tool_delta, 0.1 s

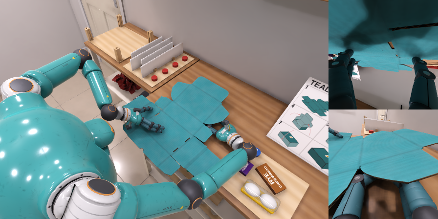R 197 765 577, -44 25 86, 86 -17 48, 0, tips 0 -3 143, 12 0 145, -12 0 145. L -74 765 593, 79 55 26, -36 7 93, 126, tips 0 76 145, 12 -74 146, -12 -74 147. Base. Camera 1646, -3 76 65, 100 4 0

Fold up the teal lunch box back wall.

R503501500500499500500t500522485i500482489m500482489 L505500502500501501500t500500500i500500500m500501500 B500500500
